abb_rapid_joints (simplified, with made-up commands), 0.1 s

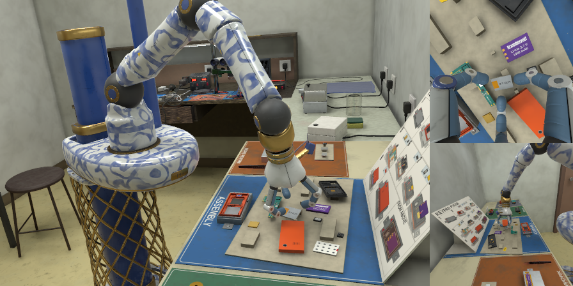R joints -22 49 -21 95 45 49 10, 542 132 29, -6 28 -96, 80 -56 -21, 46, tips 0 -31 133, 27 16 133, -27 15 133. Torso joints 541. Base. Camera 1035 -498 474, -73 61 -32, 66 74 -10
MoveAbsJ [-22.1,49.2,-21.2,94.7,45.2,49.3,10.2], v10, fine, tool0;
g_MoveTo 46.2;
Set_thumb [0.0,-31.5,133.0];
Set_index [26.9,15.8,133.0];
Set_middle [-26.6,15.3,132.5];
Set_torso [540.9];
Set_base [0.0,0.0,0.0];

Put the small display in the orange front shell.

MoveAbsJ [-21.9,49.8,-20.7,94.9,45.6,48.6,9.8], v30, fine, tool0;
g_MoveTo 46.0;
Set_thumb [0.0,-31.4,133.0];
Set_index [27.0,15.8,132.9];
Set_middle [-26.6,15.4,132.4];
Set_base [-0.1,0.1,0.0];
